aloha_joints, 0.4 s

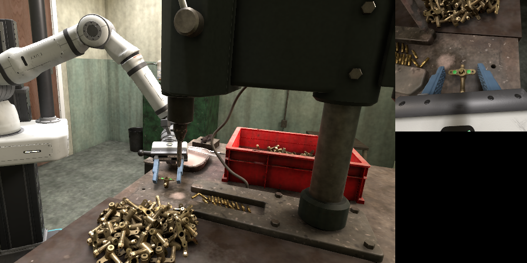R joints -67 58 86 115 -62 144, 459 480 25, 72 -34 -60, -48 -88 -7, 60. Torso joints 451. Camera 1141 238 364, -87 43 -26, 43 90 5
[-1.166, 1.010, 1.509, 2.014, -1.081, 2.505, 0.54, 0.451]

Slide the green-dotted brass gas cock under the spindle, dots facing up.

[-1.166, 1.009, 1.513, 2.013, -1.080, 2.508, 0.50, 0.451]
